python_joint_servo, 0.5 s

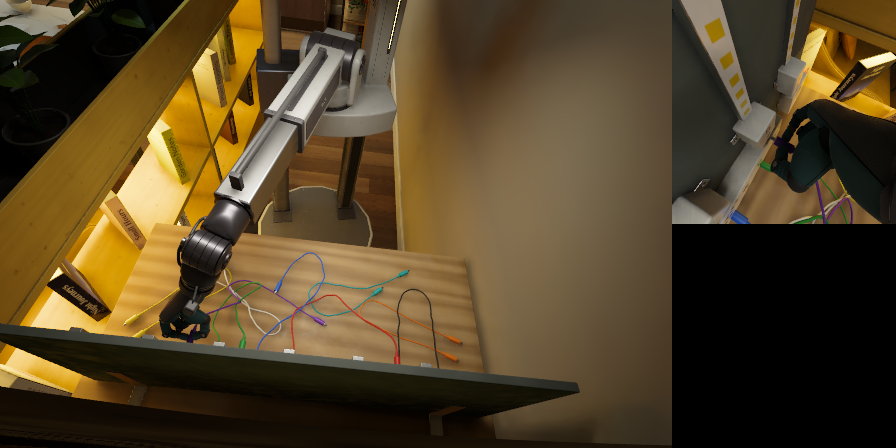R joints 26 88 220 -14 -63 86, 768 -364 153, 44 24 -87, -11 -94 -31, 0, tips 19 36 104, 21 57 103, 7 32 70, -7 28 64, -17 31 56. Torso joints 705. Base. Camera 1011 -161 899, -57 15 -81, 12 99 9
arm.servo_j([0.448, 1.530, 0.220, -0.247, -1.097, 1.497])
arm.gripper.move(0.000)
arm.move_thumb(0.019, 0.036, 0.104)
arm.move_index(0.021, 0.057, 0.103)
arm.move_middle(0.007, 0.032, 0.070)
arm.move_ring(-0.007, 0.028, 0.064)
arm.move_little(-0.017, 0.031, 0.056)
torso.move(0.705)
base.move(0.000, 0.000, 0.000)

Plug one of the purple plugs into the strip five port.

arm.servo_j([0.445, 1.530, 0.229, -0.249, -1.098, 1.502])
arm.move_thumb(0.022, 0.048, 0.096)
arm.move_index(0.022, 0.045, 0.095)
arm.move_ring(-0.008, 0.028, 0.063)
arm.move_little(-0.016, 0.031, 0.057)
